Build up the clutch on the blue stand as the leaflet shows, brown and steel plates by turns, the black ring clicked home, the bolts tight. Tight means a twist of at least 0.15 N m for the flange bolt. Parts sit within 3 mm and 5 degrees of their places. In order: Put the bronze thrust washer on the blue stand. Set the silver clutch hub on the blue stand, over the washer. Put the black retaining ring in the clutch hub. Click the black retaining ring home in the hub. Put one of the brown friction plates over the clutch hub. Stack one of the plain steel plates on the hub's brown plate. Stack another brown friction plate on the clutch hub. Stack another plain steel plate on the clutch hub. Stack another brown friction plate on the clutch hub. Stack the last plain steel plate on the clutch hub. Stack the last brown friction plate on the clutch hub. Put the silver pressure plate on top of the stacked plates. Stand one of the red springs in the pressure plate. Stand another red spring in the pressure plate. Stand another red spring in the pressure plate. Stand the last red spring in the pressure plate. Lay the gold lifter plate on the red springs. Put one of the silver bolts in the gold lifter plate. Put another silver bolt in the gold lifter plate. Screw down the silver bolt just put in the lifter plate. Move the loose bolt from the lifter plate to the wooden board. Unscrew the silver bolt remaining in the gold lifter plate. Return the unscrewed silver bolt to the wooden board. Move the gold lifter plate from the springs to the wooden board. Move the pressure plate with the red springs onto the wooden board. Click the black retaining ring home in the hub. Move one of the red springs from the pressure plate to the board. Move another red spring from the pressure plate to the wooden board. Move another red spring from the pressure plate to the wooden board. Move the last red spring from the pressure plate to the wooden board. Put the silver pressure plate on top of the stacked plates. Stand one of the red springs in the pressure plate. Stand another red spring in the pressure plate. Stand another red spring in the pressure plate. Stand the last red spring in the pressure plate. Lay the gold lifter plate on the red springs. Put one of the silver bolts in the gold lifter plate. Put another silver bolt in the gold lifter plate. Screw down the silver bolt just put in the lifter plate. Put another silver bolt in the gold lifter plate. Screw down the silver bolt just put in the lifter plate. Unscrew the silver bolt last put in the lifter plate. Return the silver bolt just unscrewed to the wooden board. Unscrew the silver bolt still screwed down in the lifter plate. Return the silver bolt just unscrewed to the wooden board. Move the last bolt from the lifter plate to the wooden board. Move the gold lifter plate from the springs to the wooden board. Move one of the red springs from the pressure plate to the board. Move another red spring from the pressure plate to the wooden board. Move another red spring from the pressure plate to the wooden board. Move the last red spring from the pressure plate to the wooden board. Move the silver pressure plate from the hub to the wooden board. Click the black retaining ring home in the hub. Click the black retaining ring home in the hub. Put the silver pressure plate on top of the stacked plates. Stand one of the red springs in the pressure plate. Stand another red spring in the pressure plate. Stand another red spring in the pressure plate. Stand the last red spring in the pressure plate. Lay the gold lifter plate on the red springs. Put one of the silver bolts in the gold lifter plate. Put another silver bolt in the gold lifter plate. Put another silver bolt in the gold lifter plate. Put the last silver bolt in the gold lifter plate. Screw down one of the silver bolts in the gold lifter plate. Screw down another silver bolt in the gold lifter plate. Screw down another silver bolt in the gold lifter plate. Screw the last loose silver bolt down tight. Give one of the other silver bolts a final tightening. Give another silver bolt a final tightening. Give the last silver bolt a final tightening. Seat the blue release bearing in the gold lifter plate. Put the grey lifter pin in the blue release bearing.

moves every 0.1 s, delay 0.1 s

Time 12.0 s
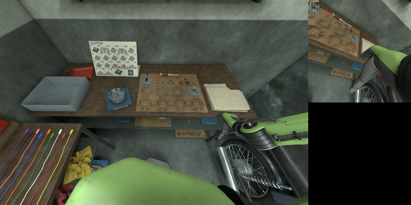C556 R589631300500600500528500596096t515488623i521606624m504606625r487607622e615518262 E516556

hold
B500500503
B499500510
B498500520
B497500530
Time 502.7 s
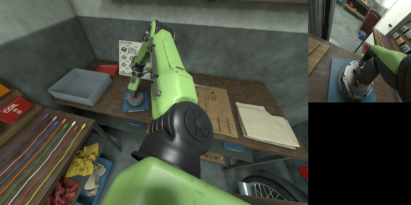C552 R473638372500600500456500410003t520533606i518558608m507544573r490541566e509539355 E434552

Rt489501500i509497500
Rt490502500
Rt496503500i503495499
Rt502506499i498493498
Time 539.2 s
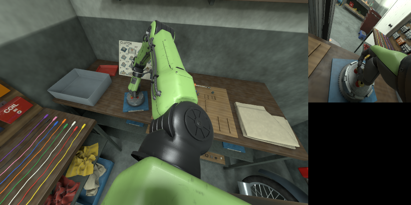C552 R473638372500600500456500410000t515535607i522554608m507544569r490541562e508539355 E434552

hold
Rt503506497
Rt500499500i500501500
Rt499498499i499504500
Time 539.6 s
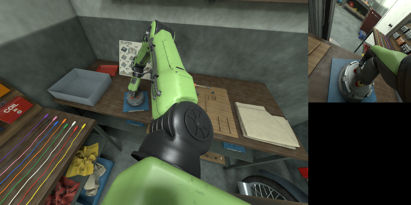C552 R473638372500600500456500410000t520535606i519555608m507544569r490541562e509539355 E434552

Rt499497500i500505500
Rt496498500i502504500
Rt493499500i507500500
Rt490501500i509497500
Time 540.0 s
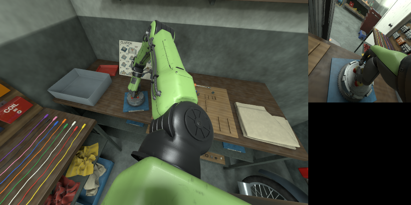C552 R473638372500600500456500410004t517533606i520560608m507544569r490541562e509539355 E434552

Rt492502500i506496500
Rt497503500i502495499
Rt501506499i497493498
Rt504508498i496492497
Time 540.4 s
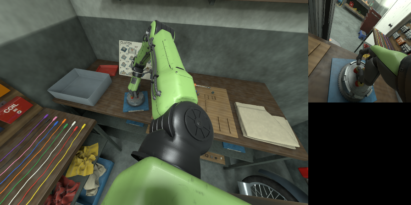C552 R473638372500600500456500410000t510535606i527555608m507544569r490541562e508539355 E434552

Rt505506499i496494498
hold
Rt504504498
Rt504504497i497496497
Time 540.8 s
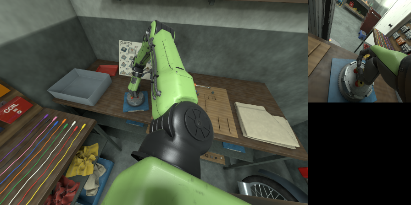C552 R473638372500600500456500410000t513536607i525553608m507544569r490541562e508539355 E434552

Ri496496497
Rt504505496
Rt505505496i497496497
Ri498495497
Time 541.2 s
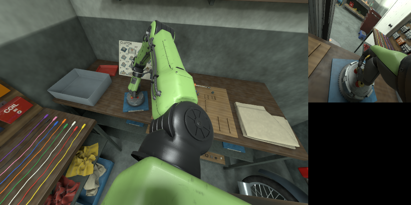C552 R473638372500600500456500410000t516535607i521555608m507544569r490541562e508539355 E434552

Rt504506497
Rt500499500i499501500
Ri499504500
Rt499497500i499505500
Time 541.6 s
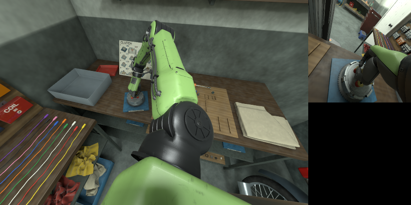C552 R473638372500600500456500410000t520535606i519555608m507544569r490541562e508539355 E434552

Rt498498500i501504500
Rt494499500i505501500
Rt491501500i508498500
Rt491502500i508497500
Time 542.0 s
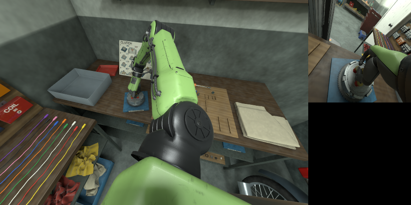C552 R473638372500600500456500410004t515533606i521560609m507544569r490541562e509539355 E434552

Ri504496499
Rt500505499i500494498
Rt503507498i496492497
Rt504508498i495492498
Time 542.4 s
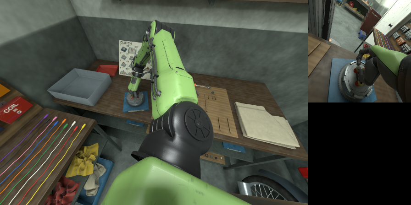C552 R473638372500600500456500410000t510536606i527554607m507544569r490541562e508539355 E434552

Rt504504499i496495499
Ri497496498
Rt505504497i497496497
hold
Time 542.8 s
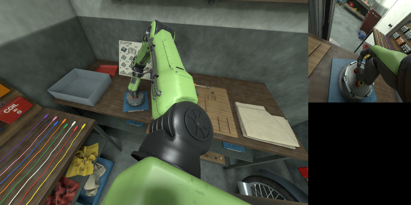C552 R473638372500600500456500410000t513536607i524553609m507544569r490541562e508539355 E434552

Rt505505497i497496497
Rt505505497
Ri497495497
Rt503506497
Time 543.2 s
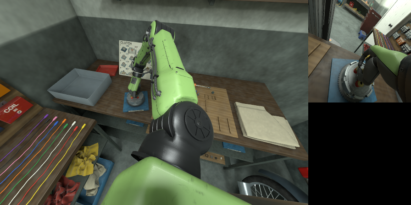C552 R473638372500600500456500410000t518535607i521555609m507544569r490541562e508539355 E434552

Rt502506497
Rt500499499i500502499
Rt500497499i499505499
Rt499497499i500505499
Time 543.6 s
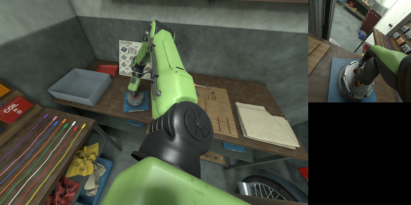C552 R473638372500600500456500410000t519535606i519556608m507544569r490541562e509539355 E434552

Rt496498500i504503500
Rt492500500i507499500
Rt490502500i509497500
Ri505496500
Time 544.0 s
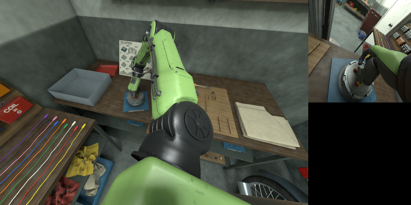C552 R473638372500600500456500410004t514533606i524559608m507544569r490541562e509539355 E434552

Rt498504500i501495500
Rt502506499i497493498
Rt504508498i495492497
Rt504505499
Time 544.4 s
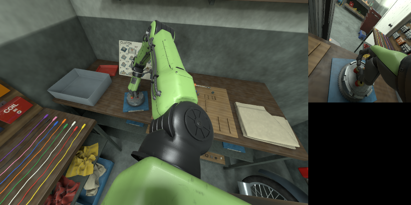C552 R473638372500600500456500410000t511537606i526553607m507544569r490541562e508539355 E434552

Rt504504499i497495498
Ri498497498
Rt503500499i498498498
Ri497498498
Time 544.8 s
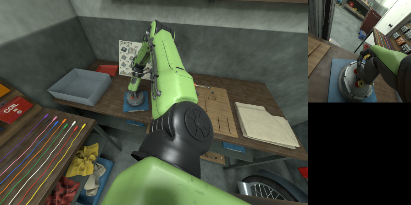C552 R473638372500600500456500410000t515541605i524552607m507544569r490541562e508539355 E434552

Rt503500499
Rt503500500i498497498
Rt503500500i498497498
hold
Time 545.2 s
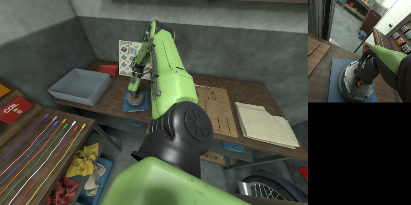C552 R473638372501600500456500410000t518541604i521553608m507544569r490541562e509539355 E434552

Rt500494502i498503500
Rt500493502i499506501
Rt499493501i499506500
Rt497496500i502504500
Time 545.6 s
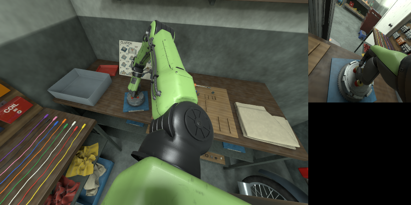C552 R473638372500600500456500410001t519535606i518558608m507544569r490541562e508539355 E434552

Rt494498500i506500500
Rt491501500i509498500
Rt491502500i507497500
Rt496503500i503496499
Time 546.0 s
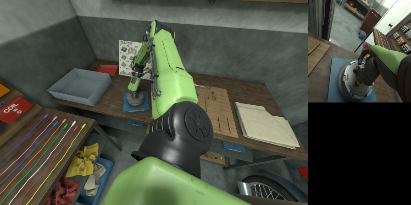C552 R473638372500600500456500410003t512533606i526558608m507544569r490541562e509539355 E434552

Rt500505500i498494499
Rt504507499i496492498
Rt505506499i496493498
hold
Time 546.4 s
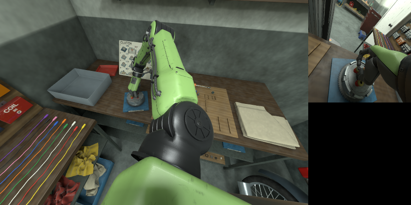C552 R473638372500600500456500410000t511537606i526553608m507544569r490541562e509539355 E434552

Rt504504498i496496498
Rt504504497i496496497
Rt504504497
Rt505505497
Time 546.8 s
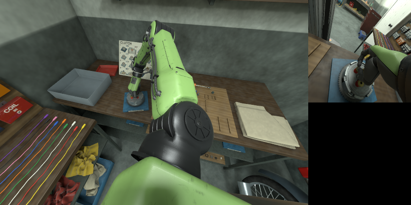C552 R473638372500600500456500410000t514536607i523554609m507544569r490541562e508539355 E434552

Ri498495497
Rt504506497i497495497
hold
Rt500499499i498501499
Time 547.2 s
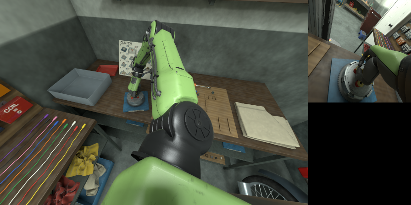C552 R473638372500600500456500410000t518535607i519555609m507544569r490541562e508539355 E434552

Rt501499499i500503499
Rt500497499i499505499
Rt499497500i501504500
Rt495498500i504502500
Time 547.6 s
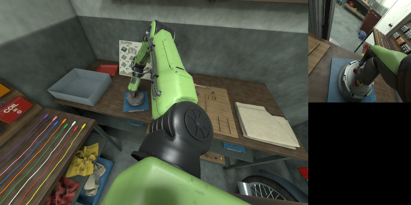C552 R473638372500600500456500410003t519533606i518559608m507544569r490541562e509539355 E434552

Rt492501500i508499500
Rt490502500i508497500
Rt494503500i505496500
Rt499504499i500494499
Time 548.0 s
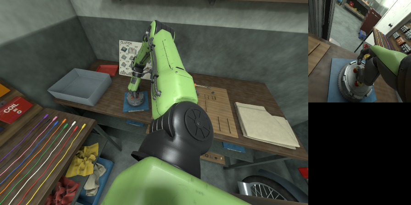C552 R473638372500600500456500410002t511534606i527558608m507544569r490541562e509539355 E434552

Rt502507499i496492498
Rt504508498i495492497
Rt504505499i497495498
Ri498498499
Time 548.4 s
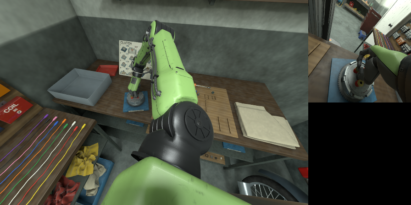C552 R473638372500600500456500410000t513541605i523550606m507544569r490541562e509539355 E434552

Rt502500500
Rt502500500
Ri499500500
Rt503500499
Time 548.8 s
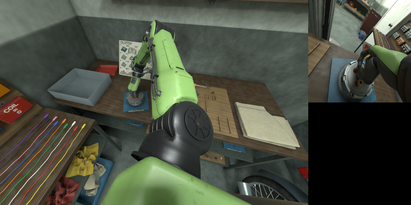C552 R473638372500600500456500410000t515540605i522550606m507544569r490541562e509539355 E434552

hold
Ri499500499
Rt502501499
Rt499495501i500506502
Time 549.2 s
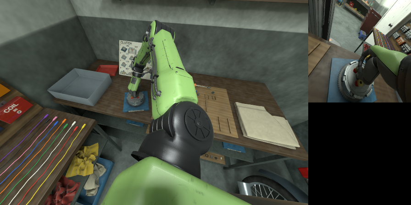C552 R473638372500600500456500410000t516540605i521550606m507544569r490541562e509539355 E434552

Rt498494501i501508502
Rt498494501i502508502
Rt497497501i503504501
Rt495499500i504500500
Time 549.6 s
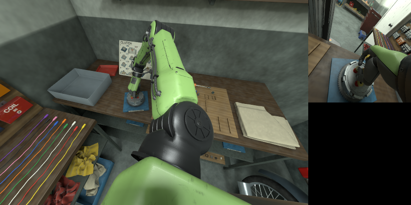C552 R473638372500600500456500410002t514534605i522559608m507544569r490541562e509539355 E434552

Rt494501501i505498500
Ri503497500
Rt499503500i501496499
Rt502505499i497494499
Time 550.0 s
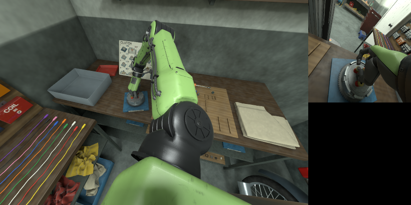C552 R473638372500600500456500410001t510534607i527557608m507544569r490541562e508539355 E434552

Rt504508498i495492498
Rt505506498i496494498
hold
hold
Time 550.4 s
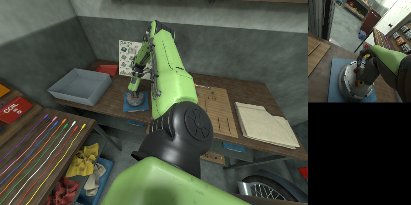C552 R473638372500600500456500410000t512537607i525553609m507544569r490541562e508539355 E434552

Rt503504498
hold
Rt503504498i497496497
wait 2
Rt503505497
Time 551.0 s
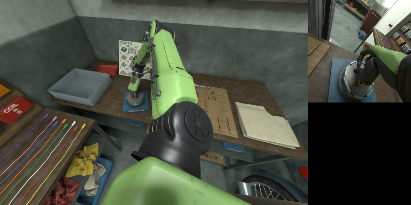C552 R473638372500600500456500410000t514536607i524554609m507544569r490541562e508539355 E434552

Rt499499499i499501499
Rt498498499i501503499
Ri502504499
Rt497498500
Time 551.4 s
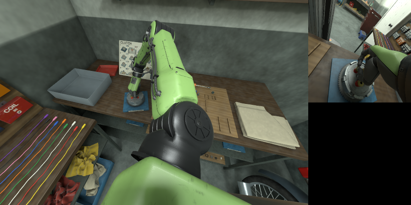C552 R473638372500600500456500410000t514535606i523556608m507544569r490541562e508539355 E434552

Rt497499500i503501500
Rt496500500i503499500
hold
Rt498502500i500497500
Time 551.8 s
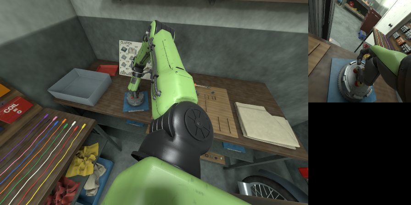C552 R473638372500600500456500410002t511534606i527558608m507544569r490541562e508539355 E434552

Rt501504499i498495499
Rt503507498i495493498
Rt504508498i495493498
Rt504504499
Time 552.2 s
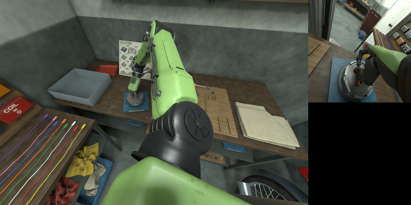C552 R473638372500600500456500410000t511537606i526553607m507544569r490541562e509539355 E434552

Ri499498500
hold
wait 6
Rt499500500i501501500
Rt496496501i503505501
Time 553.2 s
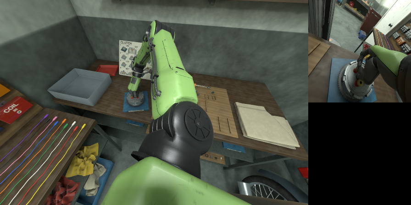C552 R473638372500600500456500410000t514540605i523549607m507544569r490541562e509539355 E434552

Rt495494501i505507501
Ri503507501
Rt501496500i499506501
Rt505497500i495504500
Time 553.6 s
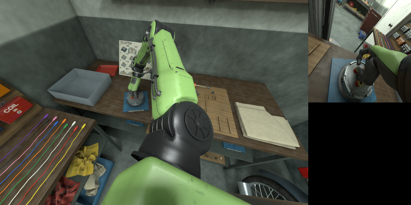C552 R473638372500600500456500410000t511535606i527557608m507544569r490541562e508539355 E434552

Rt507497500i493503500
Rt499500500i501500500
Rt499500500i500501500m500499502r500499502
Rt501499501i497502500m500499505r500499504
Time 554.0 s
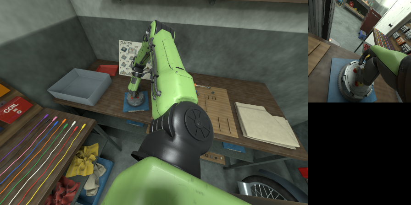C552 R473638372500600500456500410004t514533606i523560608m507544569r490541562e509539355 E434552

Rt504498501
Ri497502500
R500501500i498501500
hold
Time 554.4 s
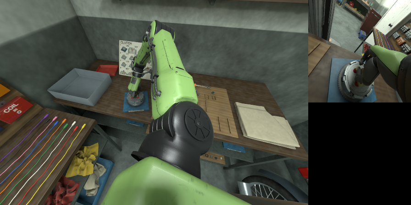C552 R473638372500600500456500410006t517532607i519562608m507543574r490540566e509539355 E434552

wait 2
Rt500505500i501495500
hold
Ri501495500
Ri500495500
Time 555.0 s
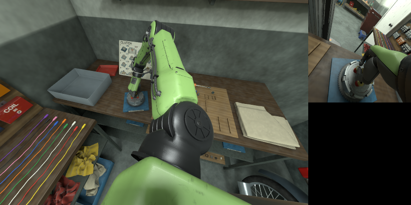C552 R473638372501600500456500410001t518535607i519558608m507543574r490541566e509539355 E434552

Rt500497500i500495500
Rt500497499i500499499
Rt500501498i500498498m500500499r500500499
Rt501504497i501496497m500500497r500500497
Ri501496498
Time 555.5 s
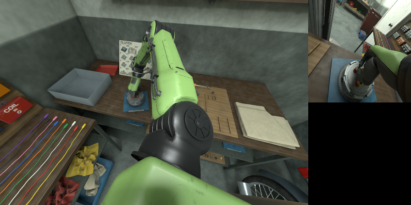C552 R473638372501600500456500410001t517534606i519556608m507543574r490541566e509539355 E434552

Rt501504499i501495498m500500497r500500497
Rm500500497r500500497
Rm500500497
Rt500504498m500500497r500500497
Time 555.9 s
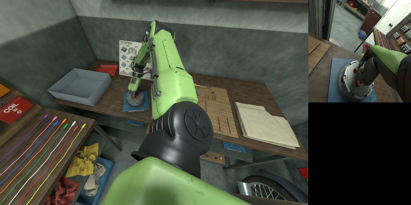C552 R473638372501600500456500410000t518535606i519556608m507544570r490541562e509539355 E434552

Rm500500497
Rm500500497r500501497
hold
Rm500500497r500501498
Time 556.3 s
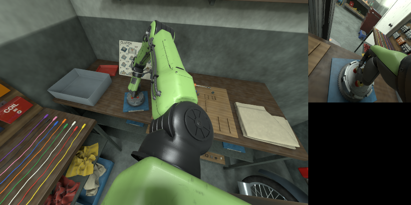C552 R473638372501600500456500410000t518535606i519556608m507544567r490541559e508539355 E434552

hold
Rm500501498r500501499
hold
hold
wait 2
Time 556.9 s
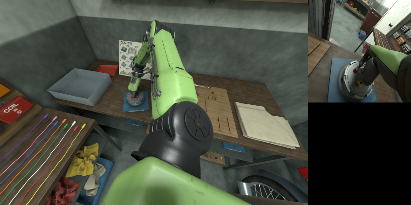C552 R473638372500600500456500410000t518535606i519556608m507544563r490543556e509539355 E434552

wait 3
Rt501503498i501498498m500500501r500500501
Rt500499500i500504500m500500502r500499502
Rt500498500i501505500m500500503r500499503
Rt496498500i503504500m500500503
Rt493499500i506500500r500500502
Rt491501500i508497500m500500502
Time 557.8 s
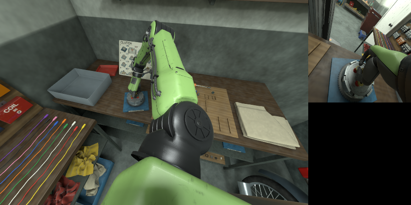C552 R473638372500600500456500410004t517533606i520560608m507544566r490542559e509539355 E434552

Rt493502500i505496500r500500502
Rt498504500i501495500m500500502
Rt502506499i497493498
Rt504508498i495492497
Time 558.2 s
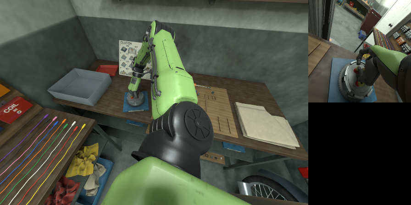C552 R473638372500600500456500410001t510535606i527556608m507544568r490542561e508539355 E434552

Rt505505499r500500501
hold
Ri497496498m500500501
Rt504504497i497496497
